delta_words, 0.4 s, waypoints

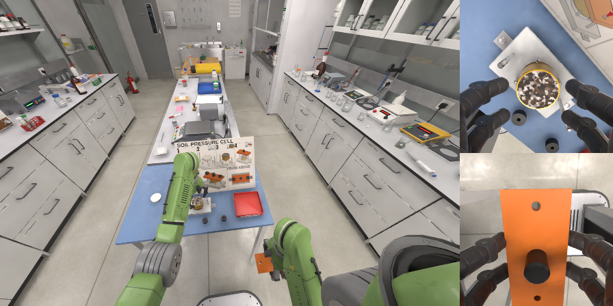R 164 689 146, 0 100 0, 13 0 -99, 53, tips 19 -34 145, 18 35 146, -18 35 146, -18 -34 146. L -165 671 396, -1 100 0, 62 1 79, 56, tips 18 37 147, 18 -36 146, -18 -36 146, -18 36 146. Base. Camera 763, 0 68 73, 100 0 0

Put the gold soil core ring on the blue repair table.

R up 1 away 1 tipaway 0 close 15t500531489i500454481m500454481r500545481 L down 33 away 1 tipaway 0 close 14t500494499i500507499m500507499r500493499 B500500500
